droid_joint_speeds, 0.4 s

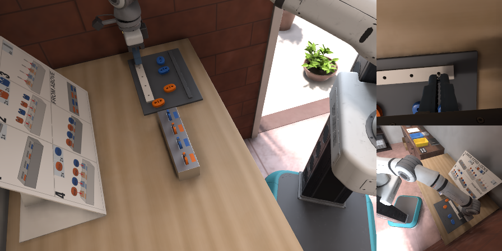R joints 107 68 48 0 63 -50, -156 -702 49, 0 -1 -100, -84 -54 1, 4. Torso joints 501. Base. Camera 542 -318 664, -60 -20 -78, -26 97 -5

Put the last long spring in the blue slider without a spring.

[0.00, 0.00, -0.01, 0.00, 0.01, 0.00, 1.00, 0.000, 0.000, 0.000, 0.000]
